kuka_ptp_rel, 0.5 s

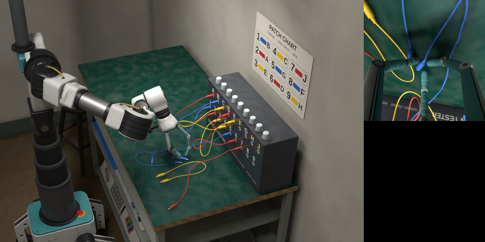R joints 82 53 -112 124 48 -84 31, 528 -278 12, 27 -31 -91, 65 76 -7, 22, tips 0 -20 199, 10 7 196, -17 10 199. Torso joints 365. Base. Camera -80 -1931 1489, 28 76 -59, 94 -35 0

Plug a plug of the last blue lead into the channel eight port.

PTP_REL {A1 -0.33, A2 0.12, A3 -0.13, A4 -0.30, A5 -0.36, A6 0.41, A7 -0.11}
GRIP(19.6)
SET_thumb({thumb_x 0.0, thumb_y 3.2, thumb_z 0.0})
SET_index({index_x -4.7, index_y -2.8, index_z 0.0})
SET_middle({middle_x 3.8, middle_y -1.8, middle_z -0.1})
